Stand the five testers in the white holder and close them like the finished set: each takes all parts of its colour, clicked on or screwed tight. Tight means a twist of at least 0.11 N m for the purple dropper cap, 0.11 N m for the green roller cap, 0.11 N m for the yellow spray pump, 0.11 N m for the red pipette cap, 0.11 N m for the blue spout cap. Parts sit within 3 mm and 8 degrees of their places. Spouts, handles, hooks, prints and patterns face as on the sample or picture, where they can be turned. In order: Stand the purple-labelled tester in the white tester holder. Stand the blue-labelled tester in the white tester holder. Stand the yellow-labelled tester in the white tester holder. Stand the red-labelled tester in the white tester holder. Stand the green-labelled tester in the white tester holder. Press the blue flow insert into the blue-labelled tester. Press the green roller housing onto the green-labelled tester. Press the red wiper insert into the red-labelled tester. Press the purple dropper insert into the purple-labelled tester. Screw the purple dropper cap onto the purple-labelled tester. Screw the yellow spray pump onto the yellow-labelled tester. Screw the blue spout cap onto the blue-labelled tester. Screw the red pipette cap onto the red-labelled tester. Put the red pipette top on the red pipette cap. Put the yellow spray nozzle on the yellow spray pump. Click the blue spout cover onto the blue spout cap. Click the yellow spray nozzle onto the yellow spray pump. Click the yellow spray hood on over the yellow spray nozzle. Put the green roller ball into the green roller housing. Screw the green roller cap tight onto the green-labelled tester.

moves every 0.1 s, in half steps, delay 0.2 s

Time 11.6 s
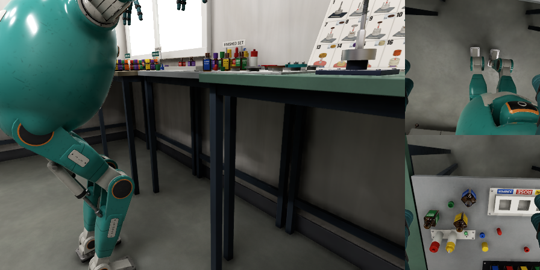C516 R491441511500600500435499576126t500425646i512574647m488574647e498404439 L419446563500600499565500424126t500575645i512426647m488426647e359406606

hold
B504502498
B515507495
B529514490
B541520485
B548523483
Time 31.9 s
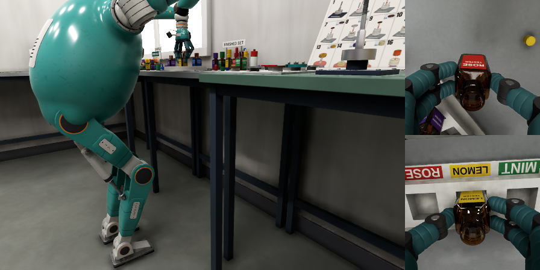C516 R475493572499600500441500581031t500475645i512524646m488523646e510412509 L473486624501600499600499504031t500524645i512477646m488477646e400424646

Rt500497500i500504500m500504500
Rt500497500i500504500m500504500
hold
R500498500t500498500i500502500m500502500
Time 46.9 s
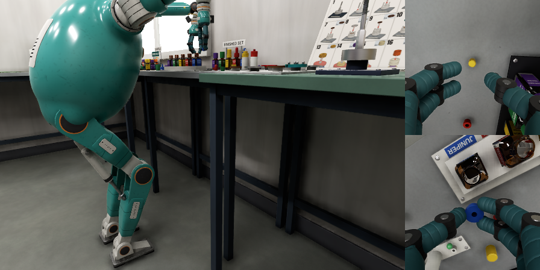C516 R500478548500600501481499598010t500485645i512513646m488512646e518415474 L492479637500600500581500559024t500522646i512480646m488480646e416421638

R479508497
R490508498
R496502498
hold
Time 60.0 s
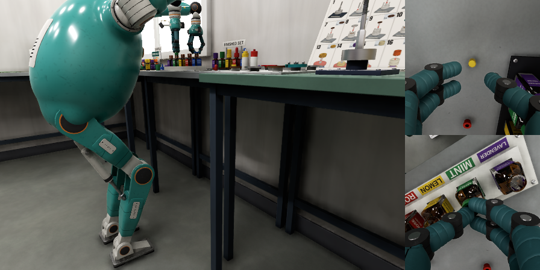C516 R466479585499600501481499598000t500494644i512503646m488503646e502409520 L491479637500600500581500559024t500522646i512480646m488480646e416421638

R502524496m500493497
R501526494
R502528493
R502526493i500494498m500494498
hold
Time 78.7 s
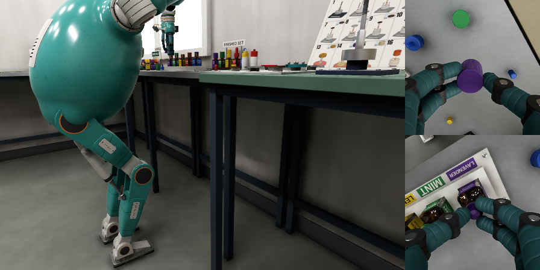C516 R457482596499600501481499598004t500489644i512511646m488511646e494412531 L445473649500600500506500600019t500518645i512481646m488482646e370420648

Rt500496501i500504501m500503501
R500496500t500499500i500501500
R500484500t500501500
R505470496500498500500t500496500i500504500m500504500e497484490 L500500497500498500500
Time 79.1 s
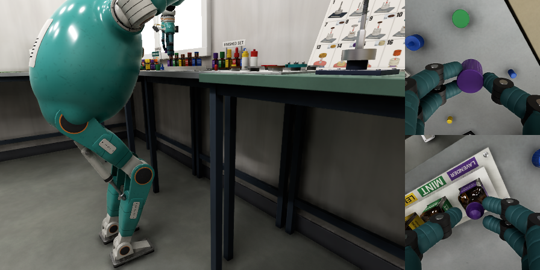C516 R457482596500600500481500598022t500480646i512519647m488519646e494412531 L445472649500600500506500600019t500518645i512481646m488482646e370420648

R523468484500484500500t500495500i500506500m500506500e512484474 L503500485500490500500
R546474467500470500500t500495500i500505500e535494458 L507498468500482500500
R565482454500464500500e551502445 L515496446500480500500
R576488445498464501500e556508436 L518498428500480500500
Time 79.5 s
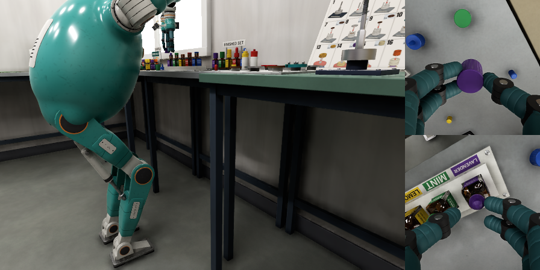C516 R459477595500600500476500597027t500477646i512522647m488521647e494410529 L445472648500600500502500600019t500518645i512481646m488482646e370420648

R579492442498464501500e554508430 L521498415500480500500
R579494442500464500500e548510429 L520496405498478501500
R579494442500464500500e542512429 L524496400498478501500
R581496441500464500500 L524498400500480500500e548470483
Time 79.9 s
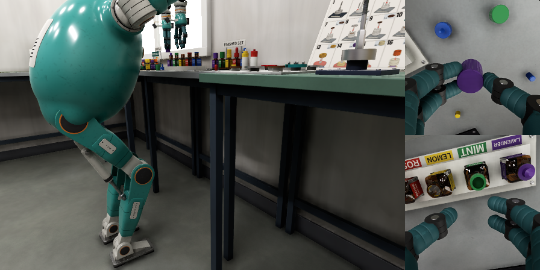C516 R475474584499600500451499587032t500475646i512524647m488525647e506411515 L449472633500600500487500599019t500518645i512481646m488482646e375417647

R582496442499464498500 L520500405499480498500e547468479
R581498444499464498500 L520500414499478498500
R578500443499464498500 L515502428498478501500
R581500444500464500500 L514504442498480501500
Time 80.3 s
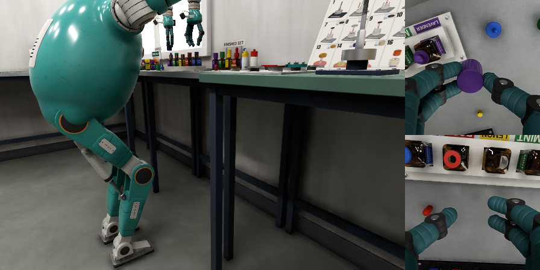C516 R493472571499600501429499571032t500475646i512524647m488525647e515414499 L454471612500600500472500596019t500518645i512481646m488482646e385411643

R579500442500464500500 L511506457499480498500
R579500442499464498500e509512438 L507506471499480498500
R581500444499462498500 L501504486
R581502444500462500500 L500502497500496500500
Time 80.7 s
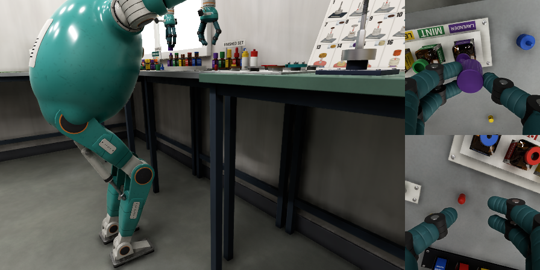C516 R510473558499600501413499549032t500475646i512524647m488525647e520419484 L457472598500600500457500590019t500518645i512481646m488482646e394407639

R579504442500464500500
R578504443499464498500
R573506447499464498500e499510464
R567508452500464500500e497506468
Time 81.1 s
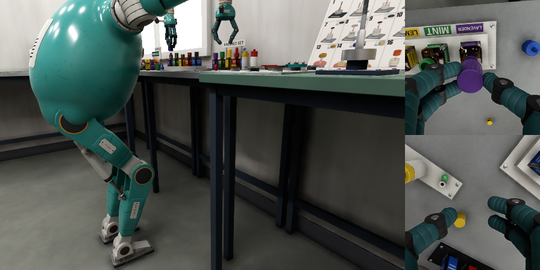C516 R528473546499600501403499523032t500475646i512524647m488525647e521423471 L457473597500600500452500587019t500518645i512481646m488482646e395406639

R556508458500462500500 L500500500
R546510467500462500500
R533510478499464498500
R520512486499466498500
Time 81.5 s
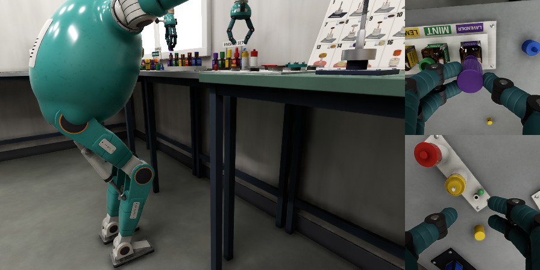C516 R543474535499600500400499496032t500475646i512524647m488525647e521426464 L457472597500600500452500587019t500518645i512481646m488482646e395406639

R509508492500478500500
hold
hold
hold
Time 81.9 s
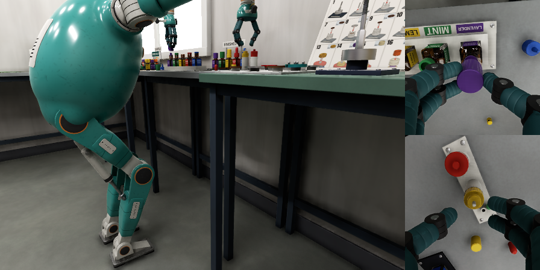C516 R548476531499600500404499473032t500475646i512524647m488525647e521428462 L457473597500600500452500587019t500518645i512481646m488482646e395406639

hold
hold
L499500498
hold
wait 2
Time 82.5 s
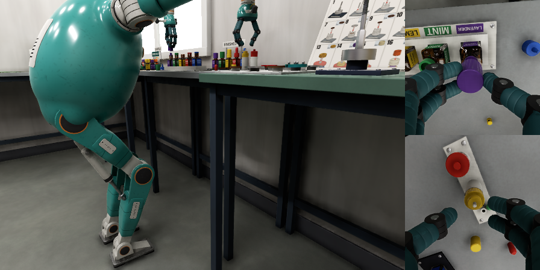C516 R548477531499600500404500473032t500475646i512524647m488525647e521428462 L457473596500600500452500588019t500518645i512481646m488482646e395406639

R501512502 L500504500
R500526503 L500510500
R498536501 L500516500
R500538500 L500518500498500501500
R502534499 L500522500
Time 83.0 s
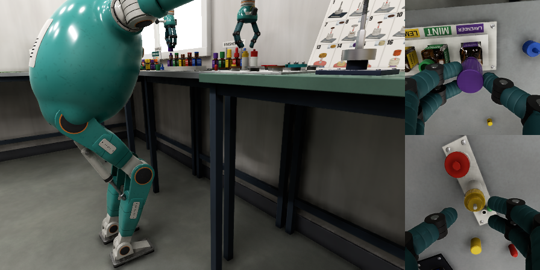C516 R548479532499600500404499473032t500475646i512524647m488525647e521429462 L457474596500600500452500587019t500518645i512481646m488482646e395407639

R500526500t500505500i500496500m500495500 L500526500500500500500
R500516500i500495500m500494500 L500526500
R500508500t500505500 L498520501
Rt500505500i500495500m500494500
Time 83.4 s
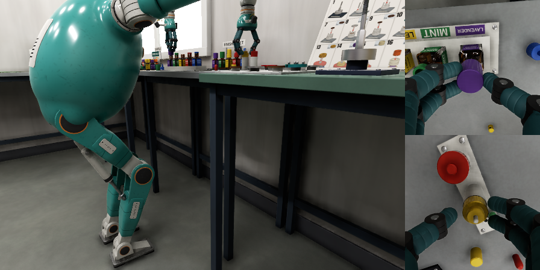C516 R548486532499600500404499473031t500475646i512524647m488524647e522431461 L457478596500600500452500587019t500518645i512481646m488482646e396408639

Rt500505500i500495500m500494500
Rt500501500i500499500m500498500
Rt500506498i500496499m500496498 L500502500
R500498500t500513495i500491497m500491496 L500502500500508500500t500485494i500513495m500513495
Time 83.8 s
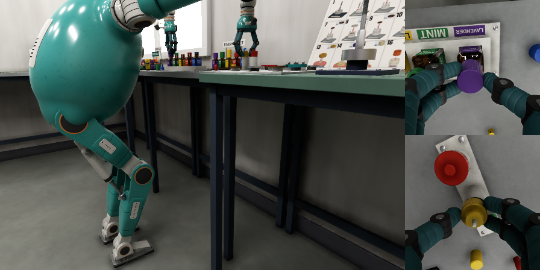C516 R548487532500600500404500473021t500480646i512519647m488518647e522432461 L457481596500600500452500587019t500518645i512481646m488482646e397409640

R500482500t500524488i500483493m500482492 L500502500500546500500t500475487i500521491m500521490e501504502
R500462500t500534480i500474487m500474487e494482499 L502502499500586500500t500467481i500527487m500527487
R501444502t500533480i500473487m500473487e494476505 L503502500500606500500
R495436504500498500500t500533481i500472487m500472487e494474508 L503502500500610500500i500527488
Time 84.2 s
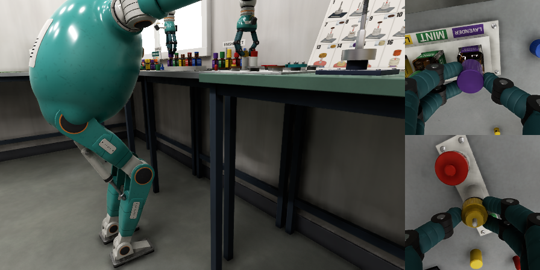C516 R548486531499600500404499473019t500482645i512519647m488517646e522431461 L457481596500600499465500594018t500518645i512482646m488483646e397410640

R470446517500486500500e496482511 L500502500500610500500
R441462533500474500500i500471486e498484517 L502502499502610499500
R424476542500466500500 L502502499502610499500
R417484548500462500500 L502502499500610500500
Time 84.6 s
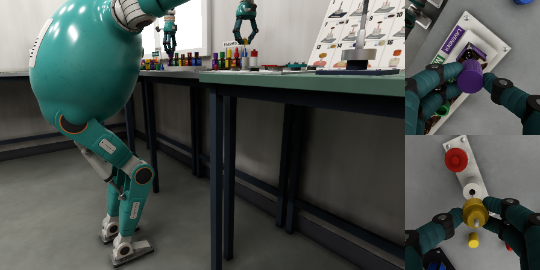C516 R546474533500600501405500469017t500484644i512518646m488517646e521426463 L457481596500600499543501590017t500517644i512482645m488484646e398413642

R414490550500462500500 L499500498500608500500
R414490550500462500500 L499500498500608500500e504514505
R415492547500462500500e499486545 L500502500502610499500
R415492547500462500500e495482548 L500502500502610499500
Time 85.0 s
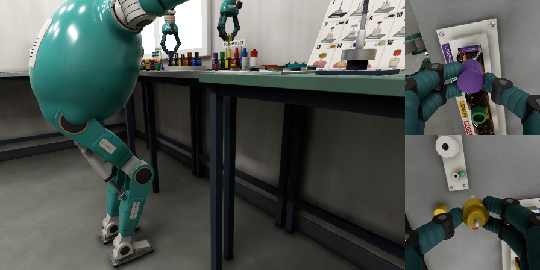C516 R528470543500600500417500444017t500483644i512518646m488517646e521424469 L458481596500600499596501529017t500517644i512482645m488483646e399418644

R420492545500462503500e496488552 L499502498500610500500
R428494541500462503500e497492549 L499502498500610500500
R440496534500462500500e496494542 L498502501500610500500
R450496528500462500500e495496538 L497502500500610500500
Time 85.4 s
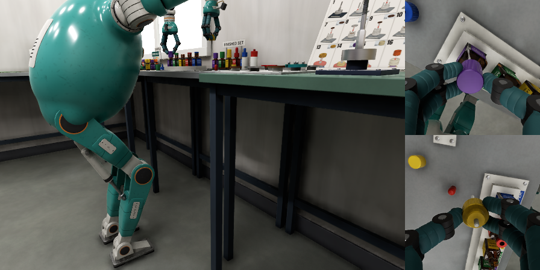C516 R509467553500600500437500423017t500483644i512518646m488517646e521421480 L457481595500600499586500450017t500517644i512482645m488484646e400421645

R465496521501462502500e497502528 L498502501500610500500
R476498515501464502500e498502520 L498502501500610500500
R488500507500478500500 L498502501500610500500
R495500504500492500500 L498502501500610500500
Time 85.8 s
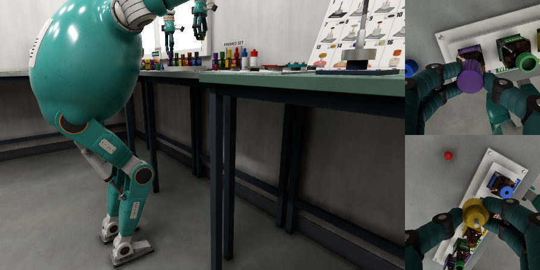C516 R498467560500600500462500408017t500483644i512518646m488517646e520420488 L457481595500600499521499402017t500517644i512482645m488484646e401424646

L498502501500610500500e504512502
L498502501500610500500
L500502503500610500500
L500502503500610500500
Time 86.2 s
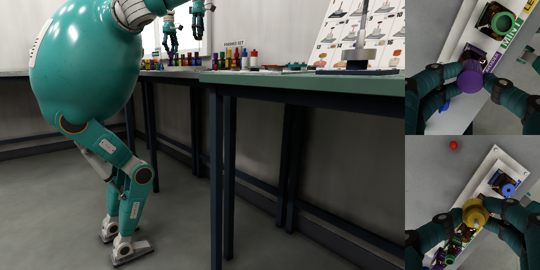C516 R496467561500600500472500404017t500483644i512518646m488517646e519420490 L457481595500600499442499418017t500517644i512482646m488483646e402428647

L500500503501610502500e503510503
L500502503501610502500t500475488i500521492m500520492
L501502502500610500500t500491497i500508498m500507498
L501502502500602500500t500501500i500499500m500499500
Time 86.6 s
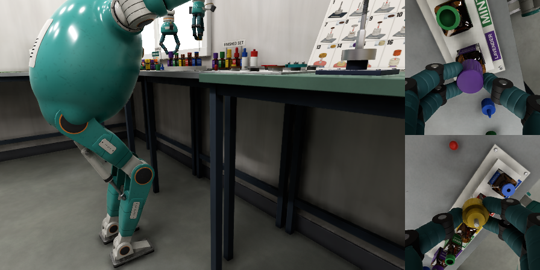C516 R496467561499600500471500404017t500483644i512518646m488517646e519420490 L456481596499600499401499487017t500517644i512482646m488483646e402431648

R500500500 L500502503500564500500t500502500i500498500m500498500
L500502503t500503500i500497500m500497500
Lt500503500i500497500m500497500
hold
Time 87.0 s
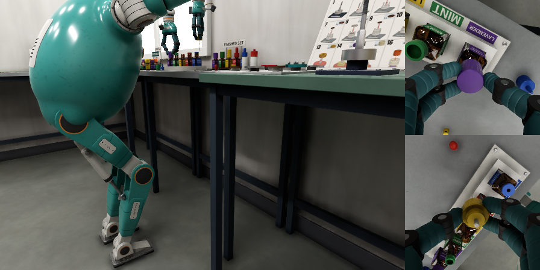C516 R496467561499600500471500404017t500483644i512518646m488517646e519420490 L457482596500600499415500553021t500519645i512480646m488482646e403435648

L500500500500492500500
L499498498500456500500e497486497
L497498497500418500500
Rt500531482i500470485m500473487 L497500497500400500500
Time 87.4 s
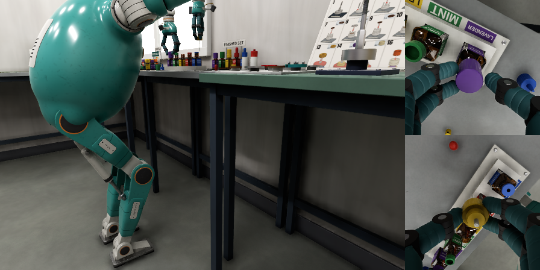C516 R496467561499600500471500404017t500483644i512518646m488517646e519420490 L457482596500600499415500552027t500522645i512477646m488479646e403435648

L500500497500396500500t500501500i500501500m500499500e495480497
L500500497500396500500
L500498497500396500500t500502500i500500501m500498500
L500500497500396500500i500499500
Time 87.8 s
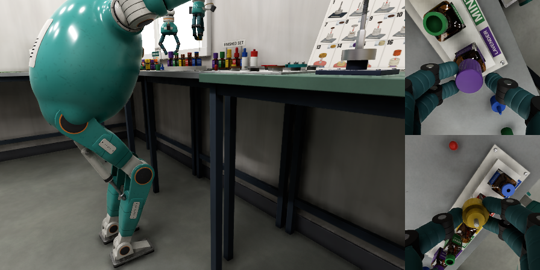C516 R496467561499600500471500404017t500483644i512518646m488517646e519420490 L456482596499600499401499486028t500522645i512477646m488479646e402431648

L502500496500396500500i500499500e496478495
L503500497500396500500
L503498497500396500500t500501500
L502500499500394500500
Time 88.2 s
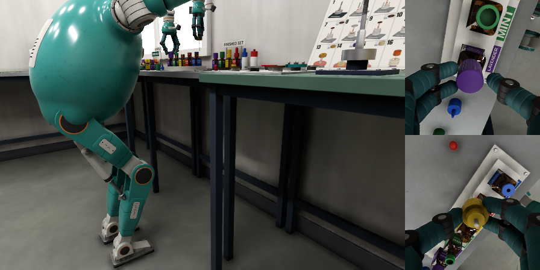C516 R496467561499600500471500404017t500483644i512518646m488517646e519420490 L456482595499600499440499420030t500524645i512477646m488477646e402428647

L503500500502394499500e496484495
L503500500500396500500
L500498500499396498500
L501498502499396498500e491480495
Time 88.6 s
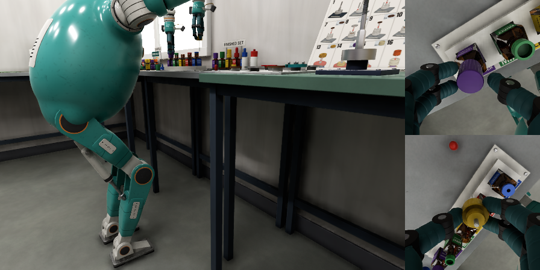C516 R496467561499600500471500404017t500483644i512518646m488517646e519420490 L457481595499600500515500401031t500525645i512477646m488477646e402424646

L501500502500396500500
L501500502500396500500
L501500502500396500500
L501500502500396500500e496480493
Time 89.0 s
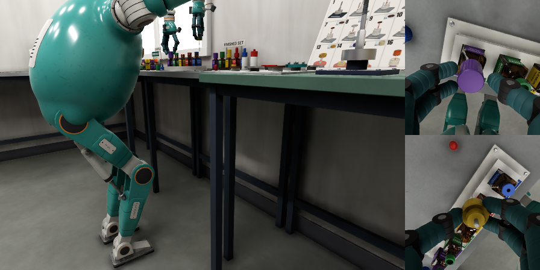C516 R496467561499600500471500404017t500483644i512518646m488517646e519420490 L457481595500600499580500441031t500525645i512477646m488477646e400421645

L501500502500396500500t500497500i500503500m500503500
L498498501500396500500t500496500i500504500m500504500
L498500501500402500500
L501500502500438500500t500496500i500504500m500504500
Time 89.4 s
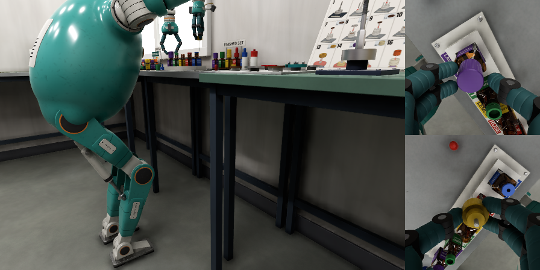C516 R496466561499600500471500404017t500483644i512518646m488517646e519420490 L458481596500600500599500515031t500525645i512477646m488477646e400417644

Lt500496500i500504500m500504500
L500500500t500496500i500504500m500504500
L500500500500508500500t500495498i500504499m500504499e497492497
L500500500500542500500t500481492i500514495m500514495
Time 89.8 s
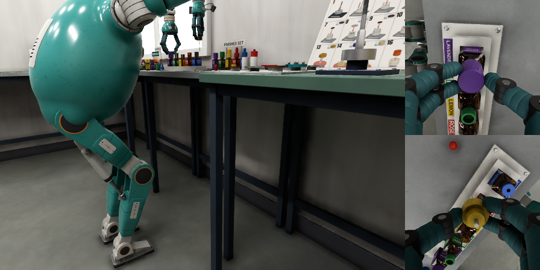C516 R496467561499600500471500404017t500483644i512518646m488517646e519420490 L458481596500600500581500558022t500520645i512481646m488481646e399416643

L500500500500580500500t500470483i500524489m500523489
L500500500500598500500t500467481i500527487m500526488
L500500497500600500500i500528487m500526488
L500500497500600500500e505512503
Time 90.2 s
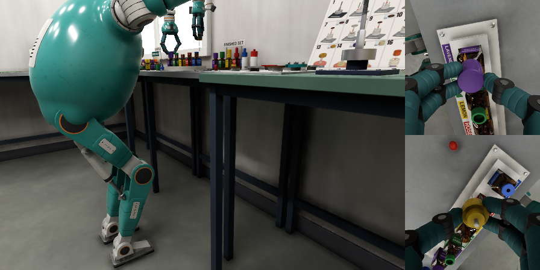C516 R496467561499600500471500404017t500483644i512518646m488517646e519420490 L457481596500600499595501530018t500518644i512482646m488483646e399417643

L500500497500600500500
L499500498500600500500
L499502498500600500500e504514505
L499502498500602500500
